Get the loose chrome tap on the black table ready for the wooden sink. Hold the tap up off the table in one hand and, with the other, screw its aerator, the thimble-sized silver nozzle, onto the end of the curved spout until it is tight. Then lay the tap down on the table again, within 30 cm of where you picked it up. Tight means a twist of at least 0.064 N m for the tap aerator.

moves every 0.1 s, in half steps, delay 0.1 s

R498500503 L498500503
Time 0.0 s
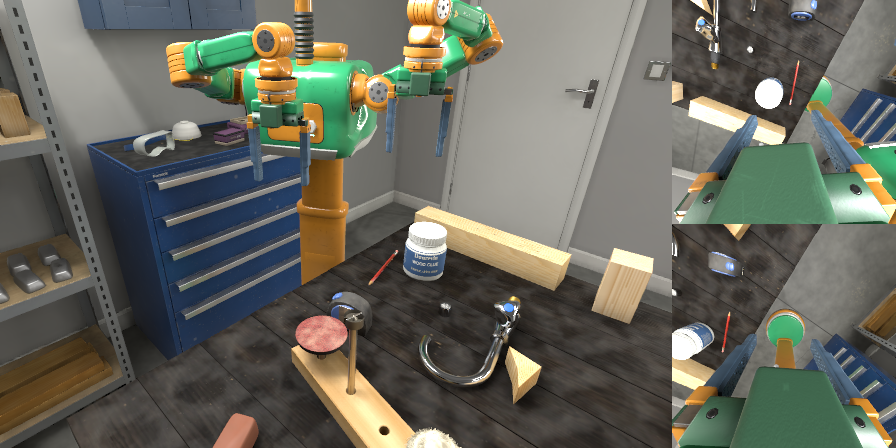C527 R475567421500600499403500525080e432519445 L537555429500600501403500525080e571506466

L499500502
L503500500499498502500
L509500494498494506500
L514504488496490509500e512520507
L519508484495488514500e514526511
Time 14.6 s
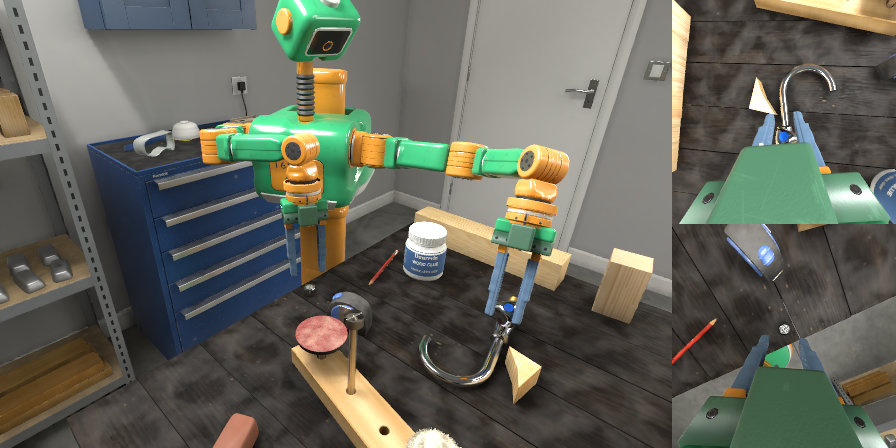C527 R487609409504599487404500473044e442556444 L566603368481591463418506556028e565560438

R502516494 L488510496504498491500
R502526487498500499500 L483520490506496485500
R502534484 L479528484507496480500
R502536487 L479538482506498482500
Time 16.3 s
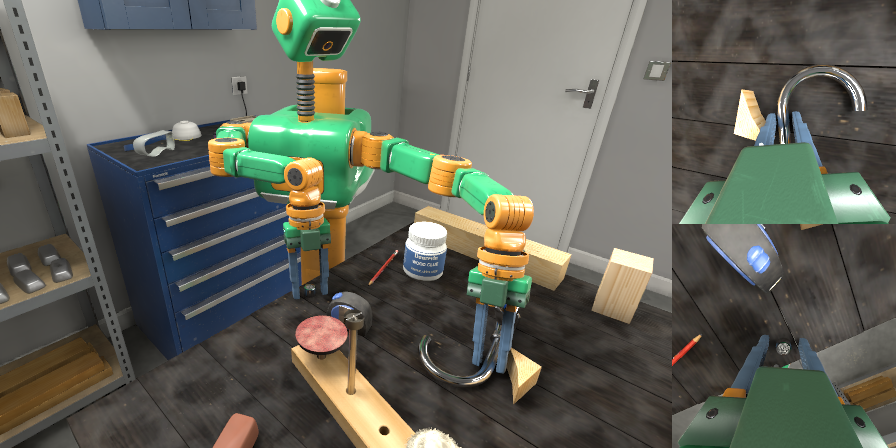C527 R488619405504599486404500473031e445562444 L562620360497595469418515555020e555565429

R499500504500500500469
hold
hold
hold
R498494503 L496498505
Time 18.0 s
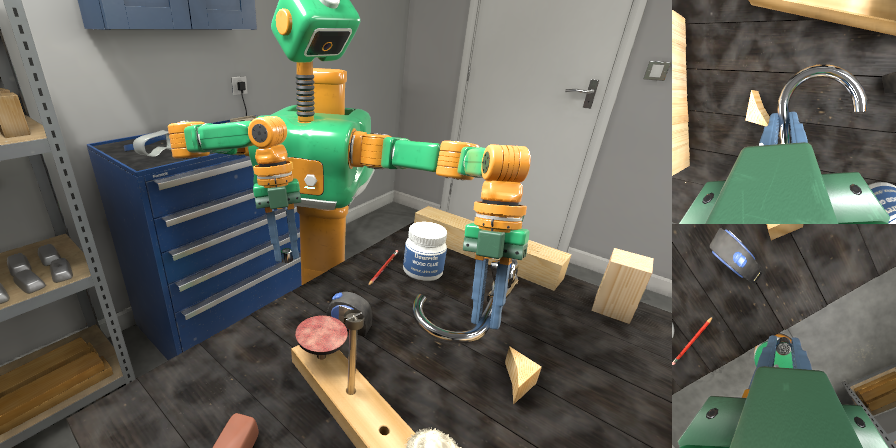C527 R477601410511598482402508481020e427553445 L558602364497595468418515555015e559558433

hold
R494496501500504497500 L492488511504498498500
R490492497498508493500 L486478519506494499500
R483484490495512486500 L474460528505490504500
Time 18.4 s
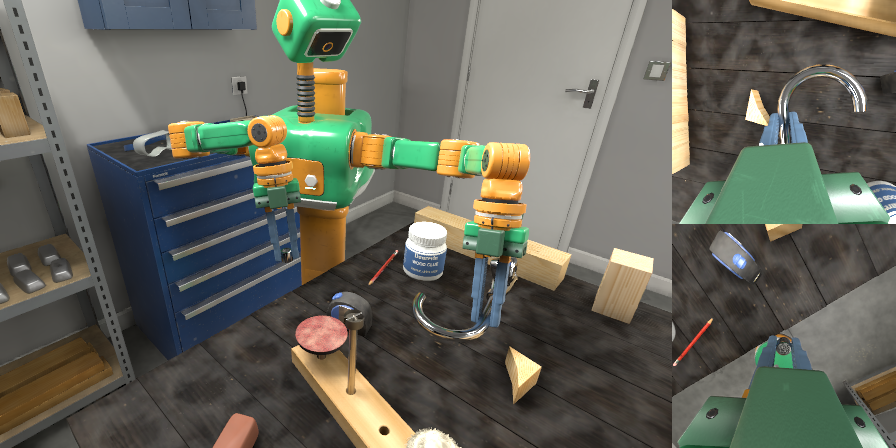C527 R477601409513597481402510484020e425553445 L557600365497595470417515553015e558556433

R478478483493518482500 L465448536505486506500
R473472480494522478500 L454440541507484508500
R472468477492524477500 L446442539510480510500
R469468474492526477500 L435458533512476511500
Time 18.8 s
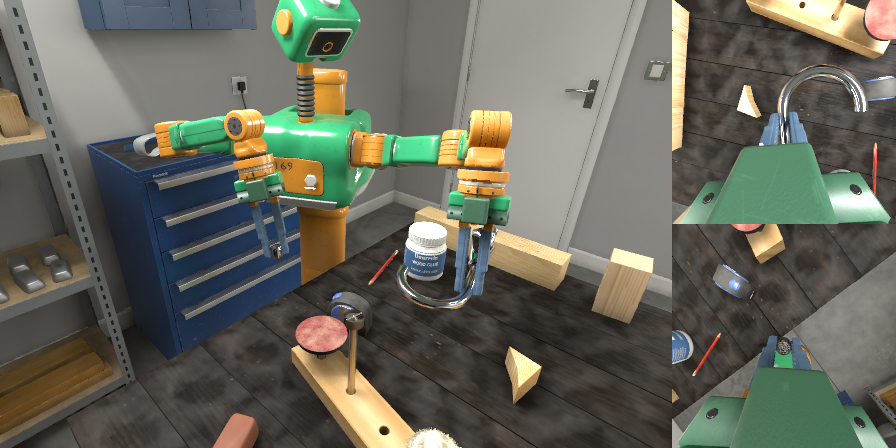C527 R472595404524593474403524497020e417554448 L549589371496596473410508542015e558552434

R469468474492528474500 L424474528513472512500
R469468474492526474500 L416486525512470514500
R469466474494526475500 L410492523514468515500
R471466476494526475500 L410496520514468515500
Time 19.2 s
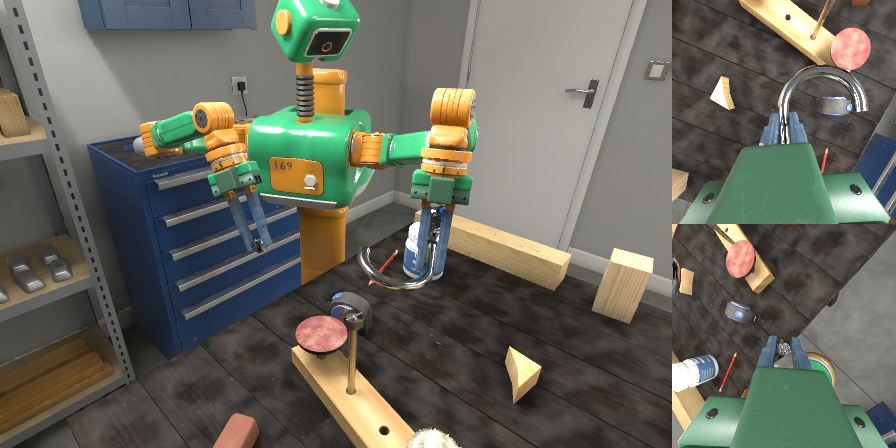C527 R465588398534586463410542514020e409555452 L532586375492597478402497520015e553550431

R472466474491526476500 L410498520514468515500e465490484
R469466474491526476500 L410496520514466518500e467492488
R468466473492526474500 L409496521514466518500e462492484
R468468473492526474500 L407496520514468518500
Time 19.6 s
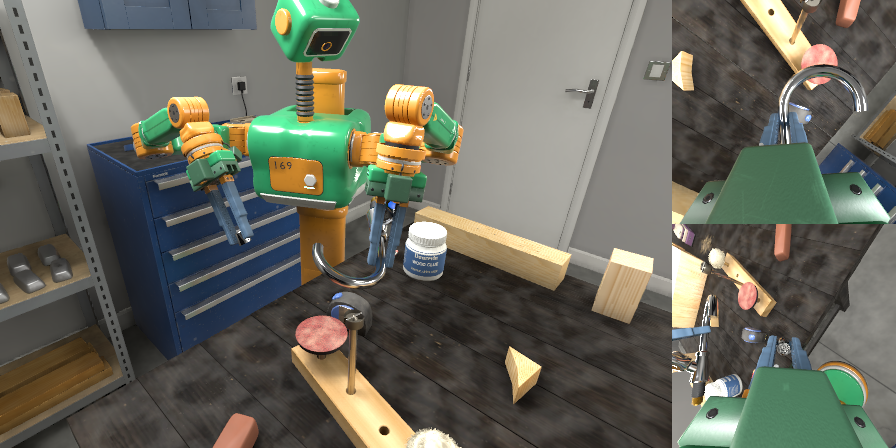C527 R459581392541577451423558527020e403557456 L514586379486598484401485494015e547548428

R468466473492526474500 L407496517512468517500
R466466475492526477500 L408496519512468517500
R468464473494526475500 L408496519514466518500
R468466473492526474500 L408496519514466518500
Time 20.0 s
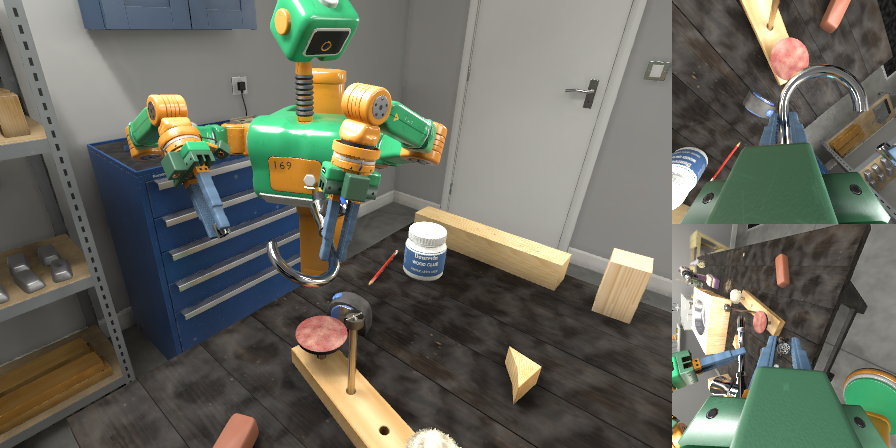C527 R452574386544566440441572536020e399558459 L495585381480597487408476469015e538548425

R468466473492526474500 L408496519514466518500
R469468474491526476500 L408494519511468518500
R475474474492526477500 L410494517511468518500
R486484475494524478500 L418496516512470517500e454498501
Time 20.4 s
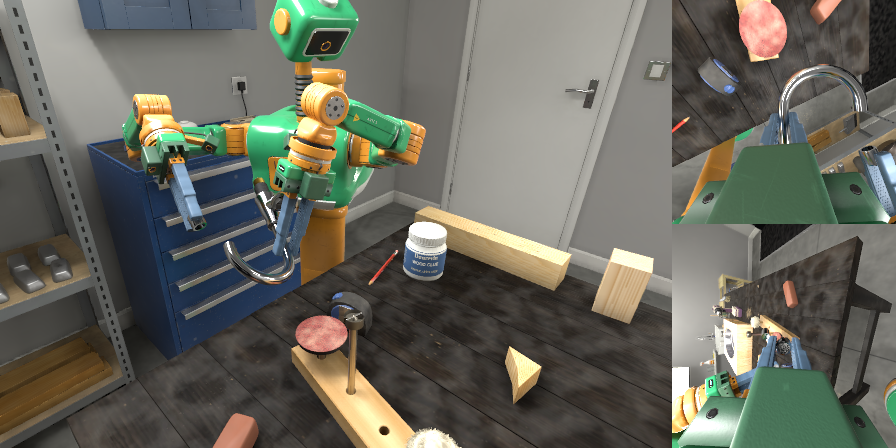C527 R445568380543555428463583541020e396560461 L476585384472595488422471445015e528547424

R496492475493522480500 L426496515511472516500e458494503
R504498481494516485500 L444494511508480513500
R508502489497510490500 L464494508504488511500
L484496508504494508500
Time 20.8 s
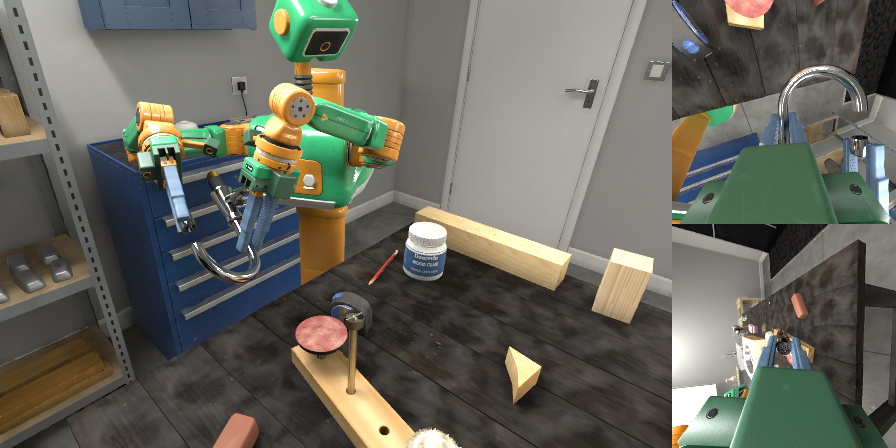C527 R445567376539547421477588541020e396561461 L464585386468594489433469432015e521546424

R504500501498502499500
L502498504
R502500504
hold
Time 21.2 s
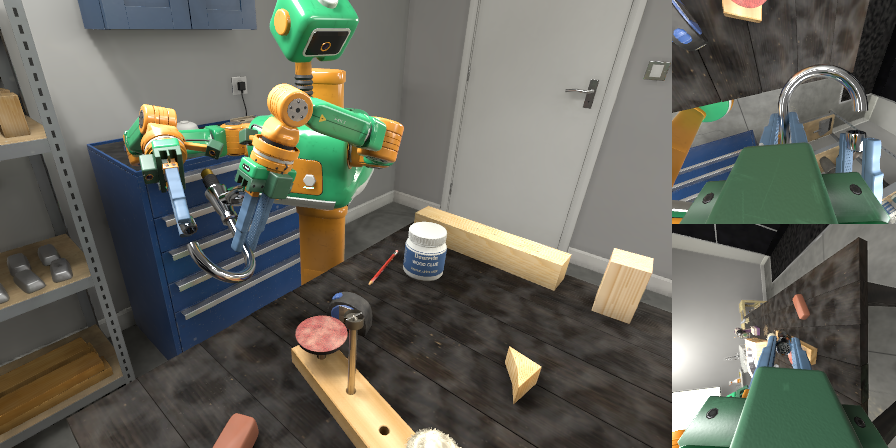C527 R445567375539546420479589541020e396562461 L463585386466593489435468431015e521546424

R504502495
R507506488502498501500
R510510480 L502498504500500503500
R511510476
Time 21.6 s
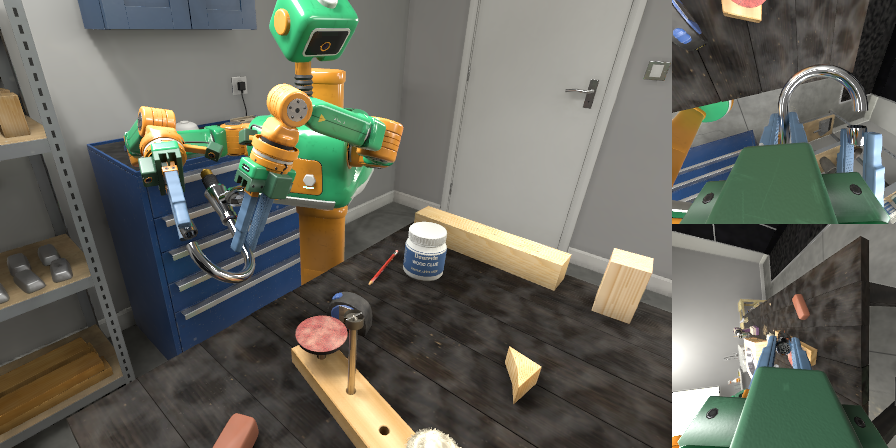C527 R446569372540547421478588542020e398562458 L463585386466593489435468431015e521546424

R511508478500500500500
R510506487
R506504495
R504504498
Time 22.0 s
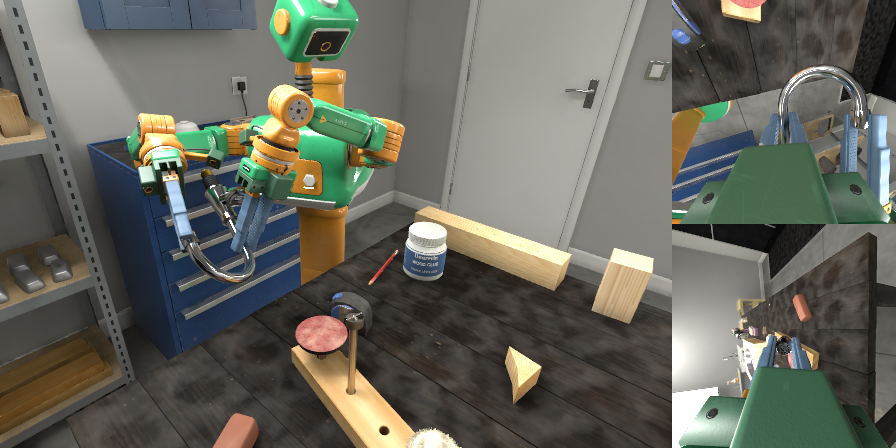C527 R448571368539548421478588542021e401562456 L463585386466593488435468431015e521546424

hold
hold
hold
R503500502512512484500
R502502504526524465500
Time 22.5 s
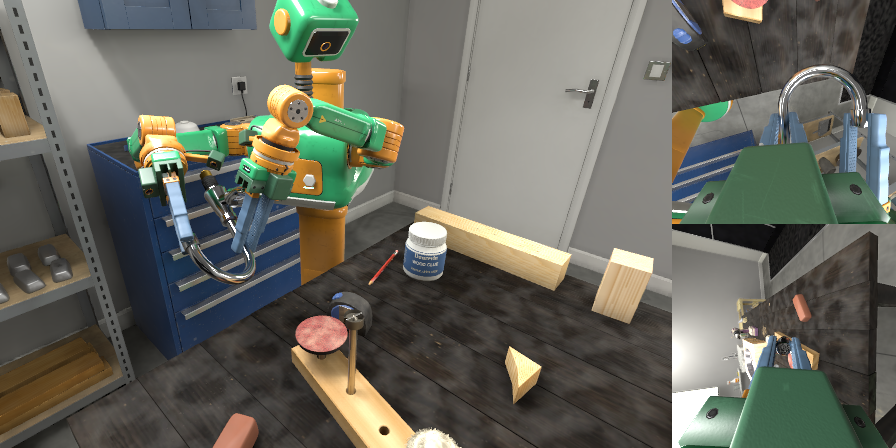C527 R448571368540548422479588543020e402562456 L463585386466593489436468430015e521547424

R502502504542538444500
R502502504555548431500
R504502505559552425500
R504500505559552422500
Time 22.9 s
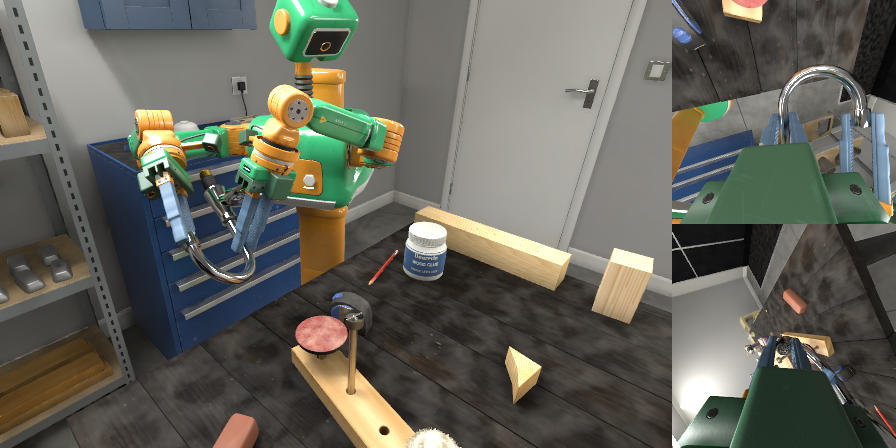C527 R448571368540555427530568567020e405561453 L463585386465593489436468430015e521547424

R502500507559552422500
R502500507562554421500
R504498505562554421500
R504496505563554420500
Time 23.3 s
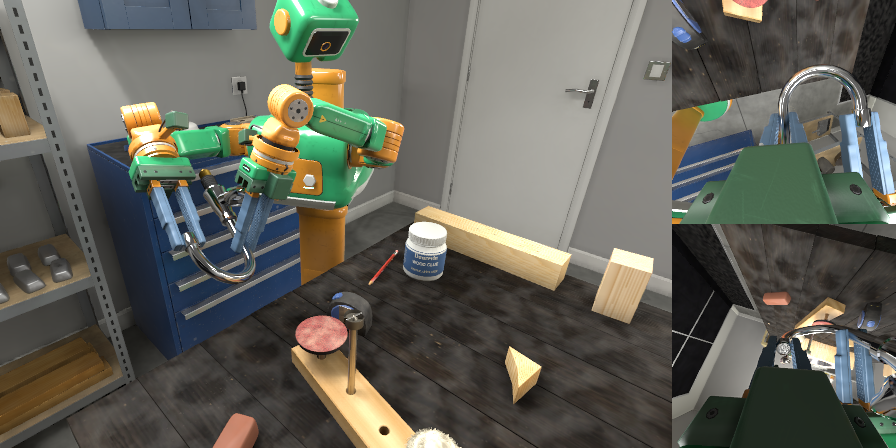C527 R449572369546559434578507562020e408560451 L463585386466593489436468430015e521546424

R504496505561554419500
R504496505559552422500
R504496505560552420500
R502494504560552420500
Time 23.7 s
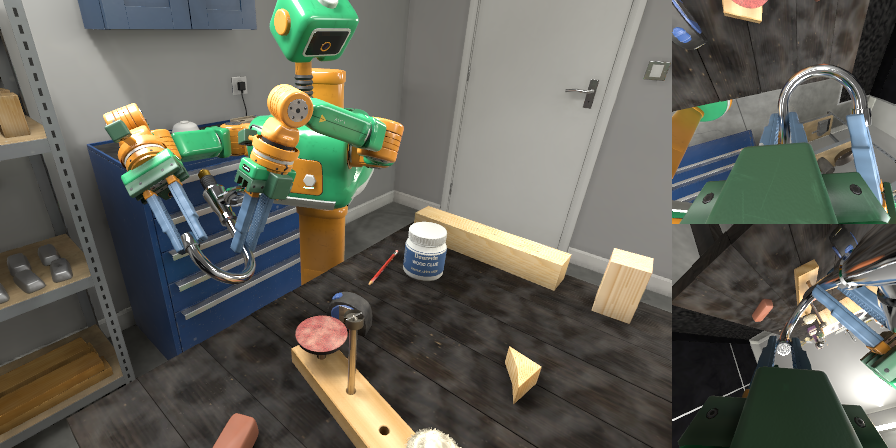C527 R450572369556556439579441517020e408561451 L463585386466593488436468430015e521546424

R502494504561552419500
R500494503561552419500
R500494503561552419500
R499492502561552419500
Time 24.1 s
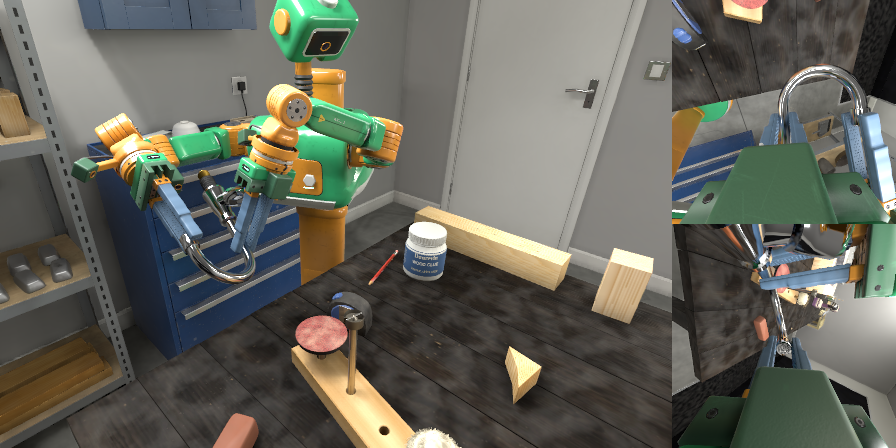C527 R450571369563547438529412462020e405565453 L463585386466593488436468430015e520546424

R499492502560552420500e480510513
R499494502561552419500
R497496500561552419500
R497496500558548423500
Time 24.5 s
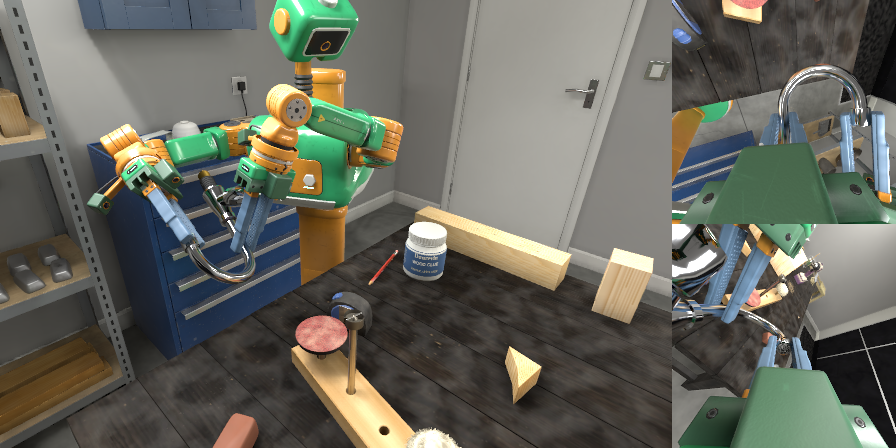C527 R450570369562538431461439431020e401567456 L463585386467594488436468430015e520546424

R499496502536530452500 L502496507
R500496503513512480500
hold
hold
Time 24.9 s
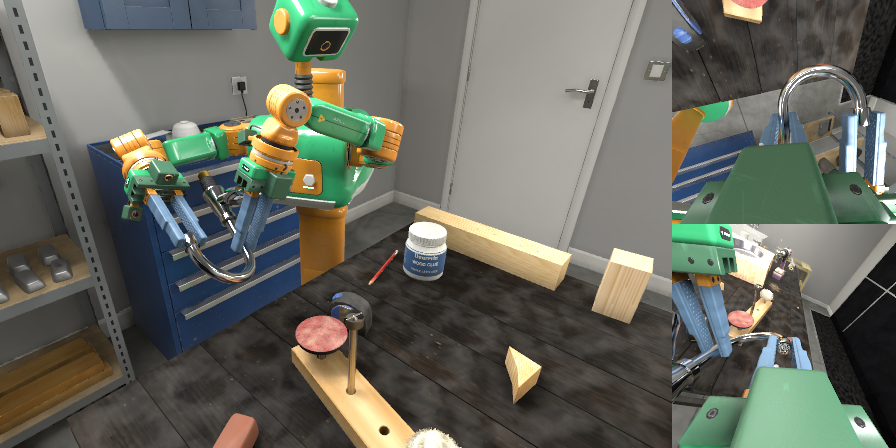C527 R450570369559535428434469431020e399567457 L463585386466593488435468431015e521546424

R496496505
R496494509
hold
hold
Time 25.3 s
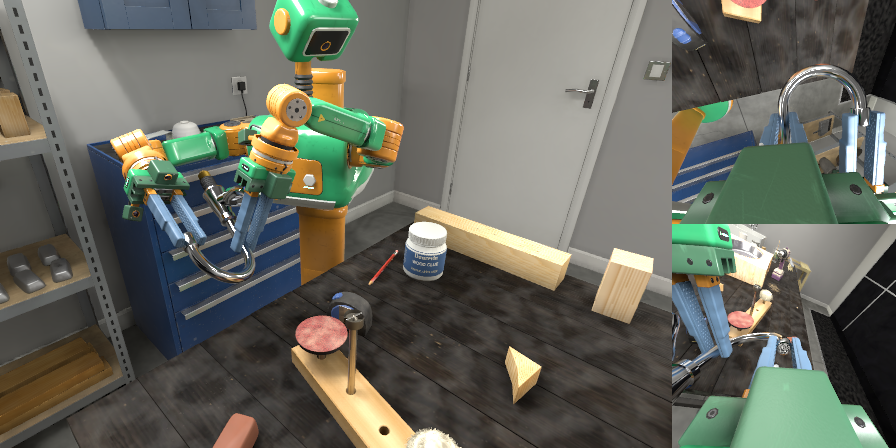C527 R449570369559535427434469432020e399567458 L463584386466593488435468431015e521546424

hold
R499496504500498500510
hold
hold
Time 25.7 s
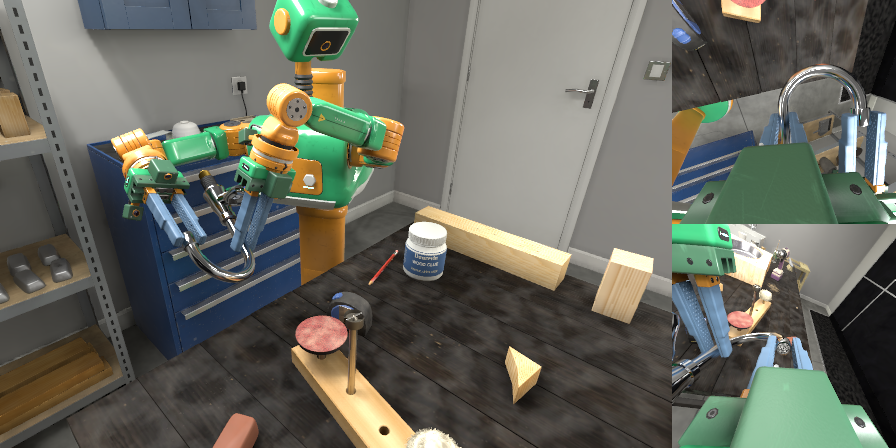C527 R449569369559535427434469432030e399567458 L463585386466593489435468431015e521546424

hold
R502498504499498502500
R504500505488490516500
R504500505474478535500
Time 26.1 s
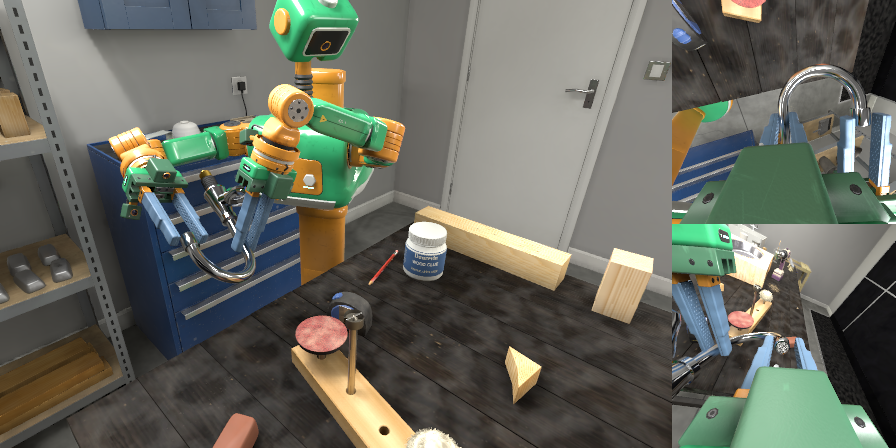C527 R449569369560535428436467431030e399567458 L463585386466593489435468431015e521546424

R502502507458464556500
R502502507447456573500
R504502505441452581500
R502502504439450581500
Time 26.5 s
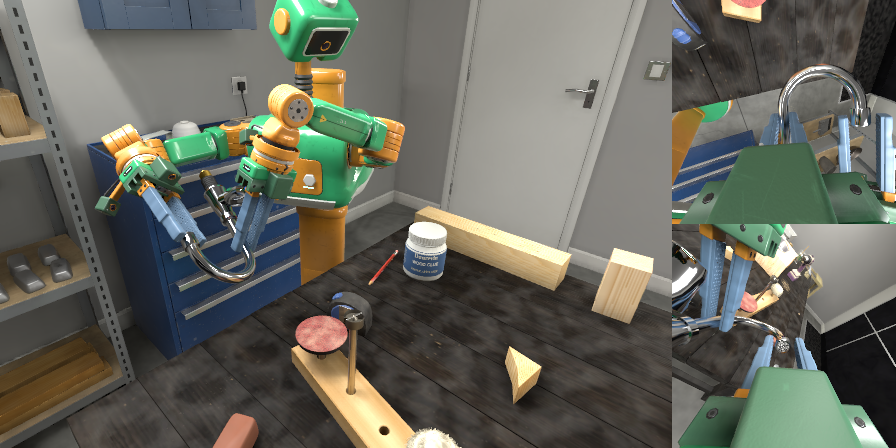C527 R449570370562541433479427436030e402565455 L463585386466593489435468431015e521546424

R501500506436450582500
R499502504436450582500
R499502504436450582500
R500502503434450581500
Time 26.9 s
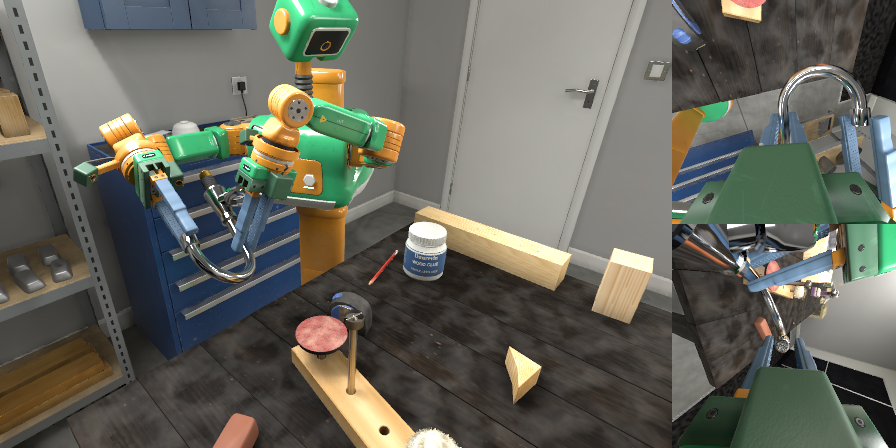C527 R449570370559548435539413470030e404563454 L463585386466593489435468431015e521546424

R500500503435450579500
R499500502435450579500
R500500503434448578500
R500500503434448578500
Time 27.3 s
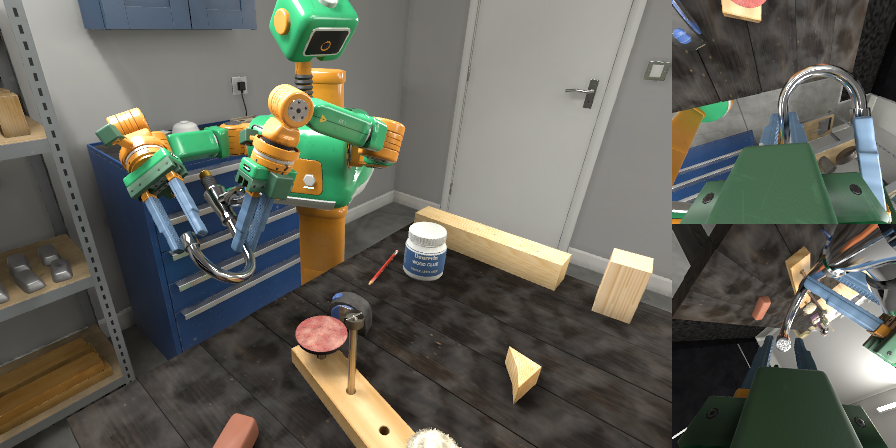C527 R449571369553552433584458533030e404562454 L463585386466593489435468431015e521546424

R500498503435448576500
R500498503435446576500
R500498503436446575500
R500498503435444576500
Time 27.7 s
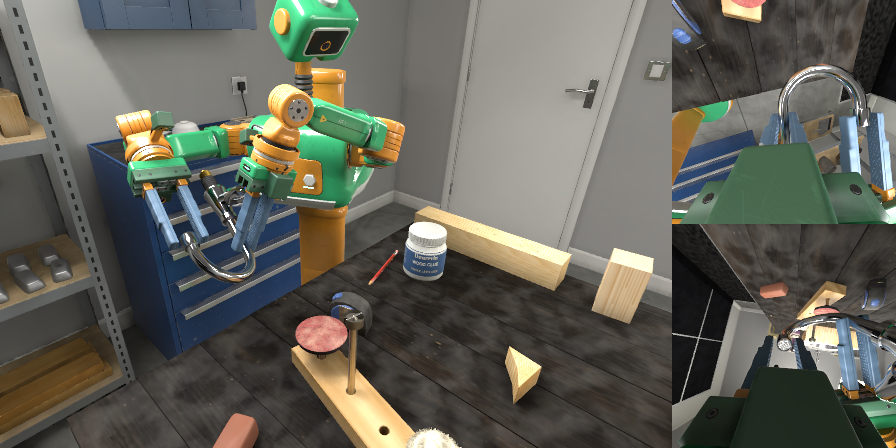C527 R449570369550550429567528568030e402563455 L463585386466593489435468431015e521546424

R502498504437444577500
R502498504441448571500
R502498504464466545500
R502500504486486519500
